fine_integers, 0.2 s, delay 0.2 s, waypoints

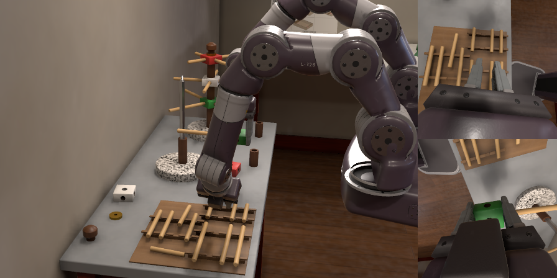R 480 -102 187, 0 0 -100, 98 21 0, 57. L 425 123 115, 17 -67 -72, -98 -17 -8, 24. Base. Camera -26 1217 763, 38 -84 -38, -91 -41 1
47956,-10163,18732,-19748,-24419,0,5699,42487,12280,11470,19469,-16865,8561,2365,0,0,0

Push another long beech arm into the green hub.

47978,-10162,18755,-23199,-21173,16,4699,40121,14458,5290,20078,-15522,8180,2365,-4,61,-2
